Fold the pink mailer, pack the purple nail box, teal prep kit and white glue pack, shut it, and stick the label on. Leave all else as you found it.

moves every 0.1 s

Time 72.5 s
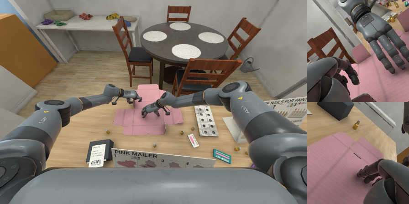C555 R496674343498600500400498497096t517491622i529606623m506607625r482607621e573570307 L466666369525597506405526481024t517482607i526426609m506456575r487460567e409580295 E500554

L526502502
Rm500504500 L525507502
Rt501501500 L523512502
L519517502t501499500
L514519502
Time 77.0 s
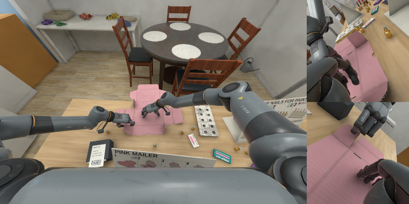C555 R496674343498600501400498497096t517490622i529606623m506607624r482607621e574570307 L454667320509600502402509480024t517482607i526426609m506456575r487460567e380562272 E500554

hold
L503502500
L504502500
L507498500
Rm500504501 L511495500
L513494501
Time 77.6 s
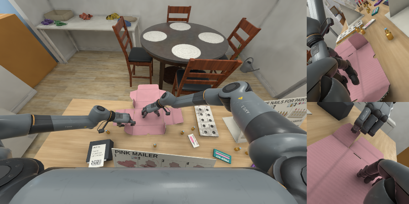C555 R496674343498600501400498497096t517490622i529606623m506607625r482607621e574570307 L455665320509600503402509480024t517482607i526426609m506456575r487460567e380560273 E500554

L512495500t502496501
L501496496500500498500
L487499492500500495500
Rm500503500 L474512495501500492500t500499501
L469526499502500491500t499502500
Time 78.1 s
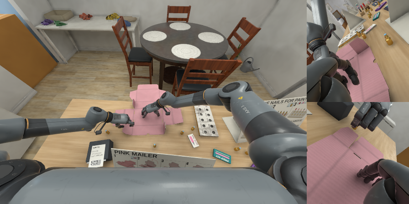C555 R495673343498600501400498497096t517491622i529606623m506608625r482607621e573570307 L452664317515599503403515481020t519478608i526426609m506456575r487460567e377562267 E500554

L479532501502499491500t499503500
L494529502502499493500
Rm500503500 L510518503501500496500
L519506503
L519493502
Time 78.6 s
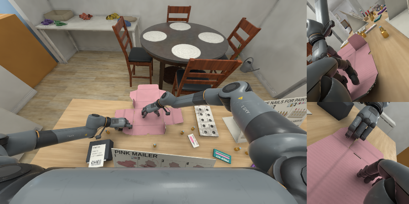C555 R496673343498600500400498497096t517491622i529606623m506607625r482607621e573570307 L452675317526597505405526481023t518481608i526426609m506456575r487460567e380574263 E500554

L516484501
L516483502
Rm500502500 L520486502t499500500
L522490502
L524493502
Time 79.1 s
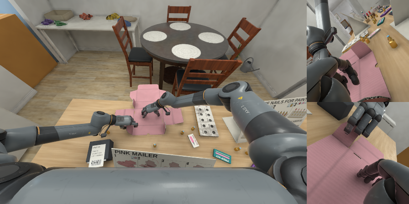C555 R496674343498600500400498497096t517490622i529606623m506607624r482607621e573570307 L462667317525597506405526481024t517481608i526426609m506456575r487460567e380571266 E500554

L526496502
L526500502
L525505503t500500499
L524510502
L520514503
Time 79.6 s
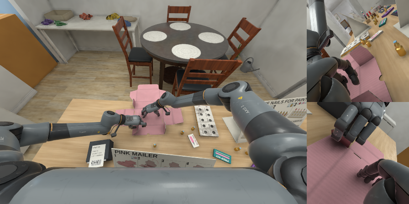C555 R496674343498600500400498497096t517490622i529606623m506607624r482607621e573570307 L476668317525597506405526481024t517482607i526426609m506456575r487460567e384575272 E500554

L516517502t501500500
L510517502
L504515502
L501509502
Rm500502501 L499503501
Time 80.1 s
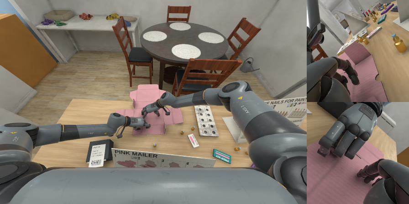C555 R496674343498600501400498497096t517490622i529606623m506607624r482607621e573570307 L481675318525597506405526481023t518481606i526426609m506456575r487460567e389581274 E500554

L495489501
L489473501t500501502
L476465501
L463466501499500500500
L457478510498500504500
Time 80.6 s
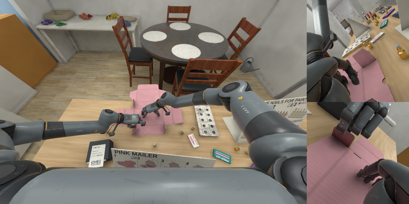C555 R496673343498600501400498497096t517491622i529606623m506607624r482607621e573570307 L471661318525597506405525481024t518482608i526426609m506456575r487460567e381568271 E500554

L457492521498500508500t500500499
L457499528497500510500
L457501529497500510500
Rm500501501 L460505526498500507500
L463511523
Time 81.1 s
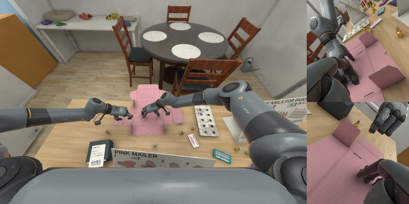C555 R496673343498600500400498497096t517490622i529606623m506607624r482607621e573570306 L448660330510600502403510480024t518482607i526426609m506456575r487460567e380557275 E500554

L465514522
L465514522
L466514522
L467516521
L474524517
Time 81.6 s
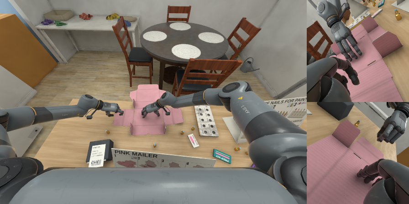C555 R496673343498600501400498497096t517490622i529606623m506607625r482607621e573570307 L430667340509600502402510480024t518482607i526426609m506456575r487460567e383563277 E500554

L485532513
L494529508
L499520504
L503511502
L507504501
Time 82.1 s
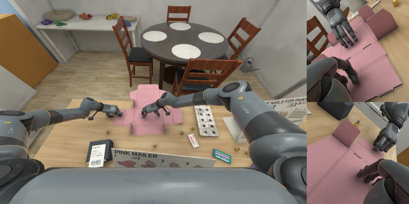C555 R496674343498600501400498497096t517490622i529606623m506607625r482607621e573570307 L426678344509600502402509480024t518482607i526426609m506456575r487460567e388573280 E500554

L509502501
L509502502
L506502502t499500501
Lt499499501
L504498501
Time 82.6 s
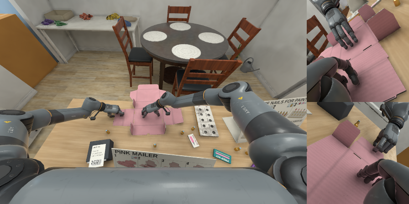C555 R496674343498600501400498497096t517490622i529606623m506607625r482607621e574570307 L429678344508600502402509480025t517483608i526426609m506456575r487460567e388572281 E500554

L504492502
L504488502t500497499
L505487502
L507487502
L509486502t501496498e497487502
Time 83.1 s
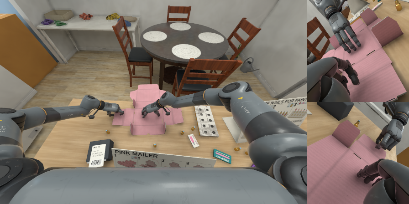C555 R496673343498600501400498497096t517490622i529606623m506607625r482607621e574570307 L430672344508600502402509480026t517484609i526426609m506456575r487460567e386568280 E500554

Rm500502500 L512486502t501495498
L513487502
L511493501t501494498
L507498501
Lt501494498
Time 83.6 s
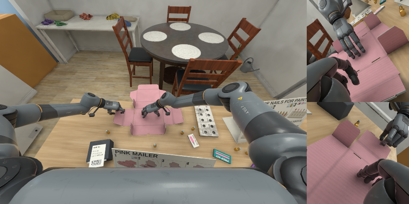C555 R496674343498600501400498497096t517490622i529606623m506607624r482607621e574570307 L433667344508600502402509480025t517483607i526426609m506456575r487460567e385563280 E500554

Rm500502501 L505502501
hold
Lt500495500
L508500501
R501509500 L512496501
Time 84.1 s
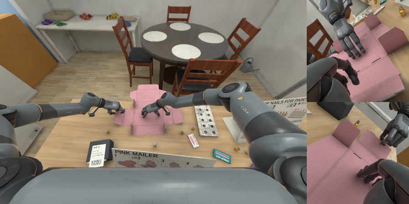C555 R496674343498600501400498497096t517490622i529606623m506607624r482607621e574570307 L433666344508600502402509480024t517481607i526426609m506456575r487460567e385563280 E500554

L516493501
Rm500503501 L517494501
L510492501t501496501
Rt501502500 L498487501
L499482496t500500501
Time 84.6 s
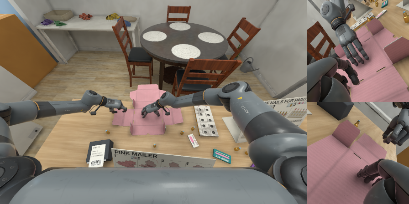C555 R495674343498600500400498497096t517491622i529606623m506608625r482607621e573570306 L437660344509600502402509480020t518478607i526426609m506456575r487460567e383559280 E500554

L518480485t500503500
L532484476500501500500t500504500
Rm500501501 L535487472500502500500
R500509500 L531493467501504502500
L526500461502507504500
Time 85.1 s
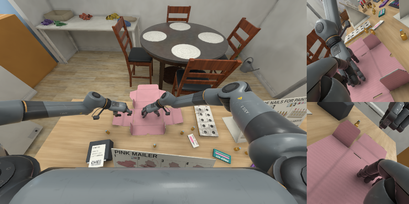C555 R495674343498600500400498497096t518491622i529606623m506608625r482607621e573570307 L451652330507600503402508483024t518481608i526426609m506456575r487460567e380551276 E500554

L522506457502509505500
L521507455503510506500
L515505466502508504500
Rm500501500 L507503485
hold
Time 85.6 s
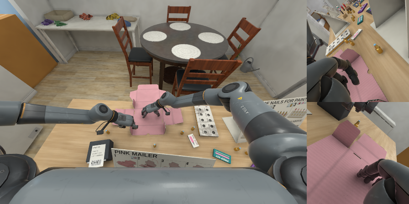C555 R495674343498600500400498497096t518491621i529606623m506607625r482607621e573570307 L460654311500600507400500497024t518481608i526426609m506456575r487460567e380547277 E500554

L499501502499501500500
hold
R501509500t500502501 L499501502500500500500
L499501502
hold
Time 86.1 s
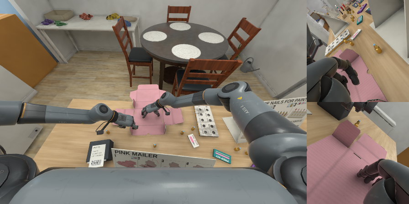C555 R496674343498600500400498497096t518490622i529606623m506607624r482607621e573570307 L460654311500600507400500498024t518481608i526426609m506456575r487460567e381547278 E500554

hold
Rm500502501 L500501503
L501501504
hold
Rt499501500
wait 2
L499501502i500499501
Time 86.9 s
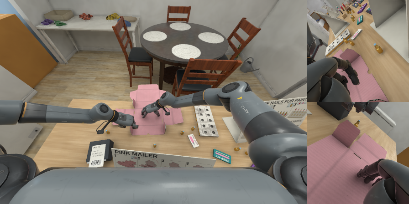C555 R496674343498600500400498497096t517491622i529606623m506607624r482607621e573570307 L461654312500600507400500497024t518481608i526426609m506456575r487460567e381547278 E500554

Rm500502501 Lt499503505i500495507
Lt499512513i501484515
Lt499524514i502475513
Lt500527508i502477506
hold
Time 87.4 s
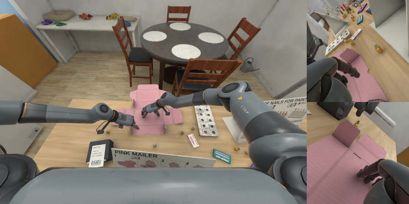C555 R496674343498600500400498497096t517491622i529606623m506607625r482607621e573570307 L461654312500600507400500497065t516508623i529397624m506456575r487460567e381547278 E500554

Li501495499
hold
hold
L499510502t500499500i500501500
L499519502t500494502i499507501
L499523501t500489502i499511501
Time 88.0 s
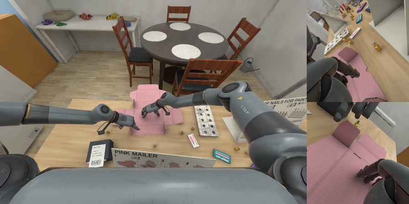C555 R496674343498600500400498497096t517491622i529606623m506607625r482607621e573570307 L461658312500600507400500497066t517511622i528400625m506456575r487460567e382550279 E500554

L499521502t500485501i499509499
L500513502t500488500i499506498
Lt500491499i499507499
Lt500490500i499511500
Lt500487500i499513500
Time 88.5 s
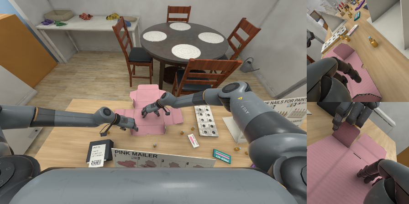C555 R496674343498600500400498497096t517491622i529606623m506607625r482607621e573570307 L461663312500600507400500498040t517492624i527415625m506456575r487460567e382555279 E500554

Lt499495500i500504500
Lt501484500i499505501
Lt502485500i499507500
Lt502484499i499509499
Rt500501500 Lt502485498i499509499
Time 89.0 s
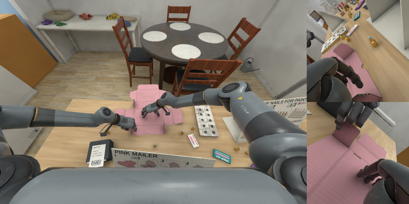C555 R496674343498600500400498497096t517491622i529606623m506607625r482607621e573570307 L461663312500600507400500498013t518472624i526428625m506456575r487460567e382555279 E500554

Lt502486498i499508498
Lt502488498i499508498
Rm500502500 Lt502488497i499508498
Li499508497
Lt501493498i499508497
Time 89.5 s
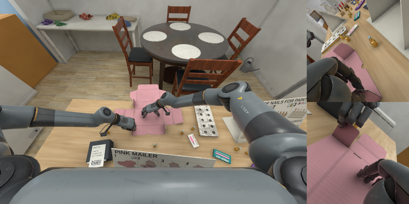C555 R496674343498600500400498497096t517491622i529606623m506607624r482607621e573570307 L461663312500600507400500498000t521455621i525439622m506456575r487460567e382555279 E500554

Lt502490497i499508497
Lt503486495
Lt503485493
Lt503483491
L499498506499500500500
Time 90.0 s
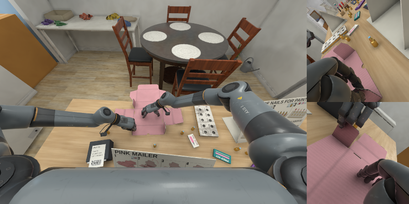C555 R496674343498600500400498497096t517491622i529606623m506607624r482607621e573570307 L461663312500600507400500497000t521451620i525437623m506456575r487460567e382555279 E500554

Rm500502501 L499493512498500500500t503485491
L499491518497500500500
L499492521497500500500
L499494523497500500500
Rm500498501 L500495523497500500500
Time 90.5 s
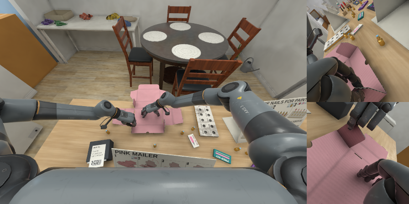C555 R496674343499600501400499497096t518491622i529606623m506612624r482607621e573570307 L460660319500600502400500498000t522450619i525436623m506456575r487460567e385553283 E500554

Rm500496501 L501497524497500500500
R503509498 L500501525497500500500
Rm500495501 L500504525498500500500
Rm500493502 L499507524498499500500
Rm500492502 L499511523497499500500
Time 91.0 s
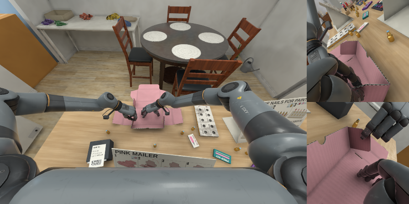C555 R496674343499600501400499498096t517491622i529606623m506612623r482607621e573570307 L461660330501600496400500498000t522448618i525435623m506456575r487460567e390555289 E500554

Rm500491502 L498514521497500500500
Rm500490502 L498516519498500501500
L498518516498500501500
Rm500489503 L499516511498500501500
R503509498m500488503 L498511504
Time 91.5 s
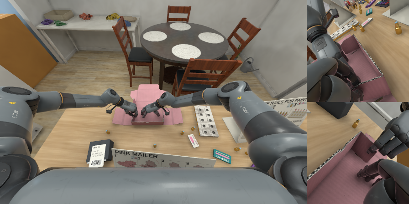C555 R495674343499600501400499498096t517491622i529606623m506611623r482607621e573570307 L461665339501600491400501498000t521447617i525434623m506456575r487460567e396561293 E500554

Rm500487503
R503509498m500486503
hold
Rm500485503 Lt500503502i499509498
Lt500501500i500503499
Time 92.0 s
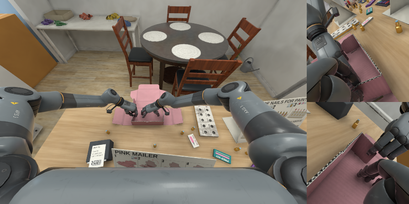C555 R495674343498600501400498497096t518490622i529606623m506610624r482607621e573570307 L460666339501600491400501498000t521450619i525435623m506456575r487460567e396562293 E500554

Rm500484502 Li500499500
Lt500498498i500497500
Rt499502500m500483502 Lt500500499i500497500
Rm500484503 Lt500501500i500498500
Rm500484503 L501498501t500502500
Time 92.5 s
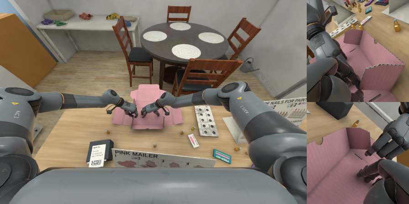C555 R495674343498600501400498497096t517489621i529606623m506608624r482607621e573570306 L460667338500600492400500498000t521450618i526431623m506456575r487460567e396562293 E500554

Rt499503501 L501488501t499508503i500499501
Rm500484503 L500477501t498518504i500499501
Rm500484503 L500473501t497519505
L500475506t498515503i500501501
L500482525502500500500i500502501
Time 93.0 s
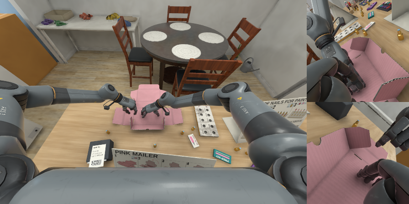C555 R495674343498600501400498498096t517489622i529606623m506608625r482607621e573570306 L460655340500600492400500498011t518471623i526431625m506456575r487460567e394554293 E500554

R505509499m500484502 L499490544504500500500t499505501i500503501
L500494553505500500500i500502500
R505509499 L500497553505500500500
L499505551
L498515545
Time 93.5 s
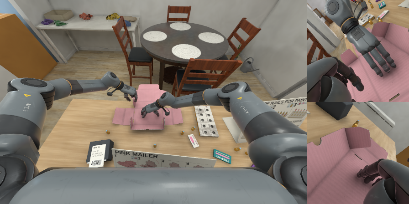C555 R495674343498600501400498497096t517490622i529606623m506607625r482607621e573570306 L459654367500600499400500498013t517474624i525433625m506456575r487460567e405560301 E500554

Rt500502500 L500519527
L501520509
L500521501
L500518501
L500511501
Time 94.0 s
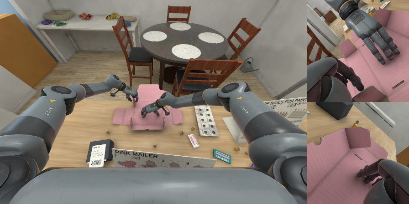C555 R495674343498600501400498497096t517490621i529606623m506607624r482607621e574570306 L459663371500600499400500498013t517474624i525433625m506456575r487460567e416571303 E500554

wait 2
L500501501
hold
Lt500498500i500501500
Lt500494500i500505500
Rt501502500
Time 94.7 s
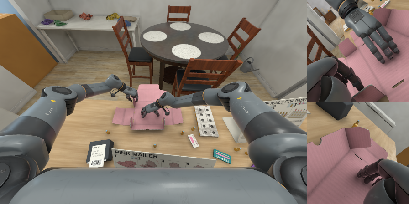C555 R495674343498600501400498497096t517490621i529606623m506607624r482607621e573570306 L459663371500600500400500498008t517471624i525436625m506456575r487460567e416571303 E500554

Lt500495500i500506500
Rt501502501 Lt500495500i500506500
Rm500486503 Lt500495500i500506500
Lt500495500i500506500
Lt500495500i500506500
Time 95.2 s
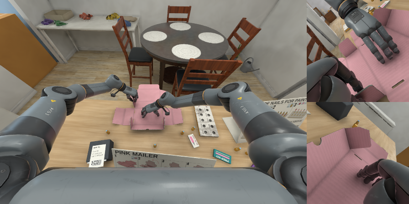C555 R495674343497600501400497497096t517490622i529606623m506606625r482607621e573570306 L459663371500600500400500498000t517464624i524444625m506456575r487460567e416571303 E500554

Lt500495500i500506500
Lt500498499i500504499
Rm500487502 Lt500492497i499510496m500500499r500500499
Lt502484494i499515493m500500497r500500497
Lt503477491i499517491
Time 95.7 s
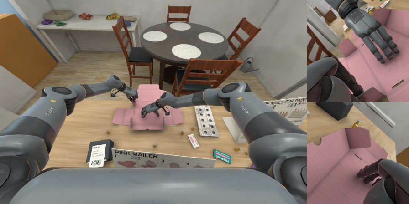C555 R495674343497600501400497497096t517490622i529606623m506606625r482607621e573570306 L459663371500600500400500498000t516464624i524450625m506456573r487460565e416571303 E500554

Li499515492m500500497r500500497
Rm500487501 Lm500500497r500500497
L500500501t503480492i499518491m500500497r500500497
L500497496m500500497r500500497
Rm500488502 L501493489e483483498
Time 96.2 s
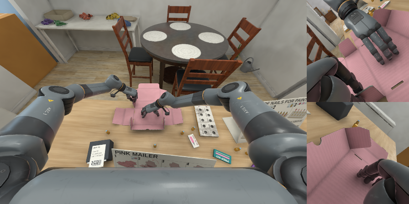C555 R495674343498600500400498497096t518490622i529606623m506606624r482607621e573570306 L459663370500600500400500497000t516461623i524447625m506456568r487460560e415570302 E500554

L501491484500500500500t503482493m500500497r500499497
L501492482
Rm500489502 L501493482m500500497r500499498
Rm500490502 L502494482
Rm500491502 L503496481m500499498r500499499
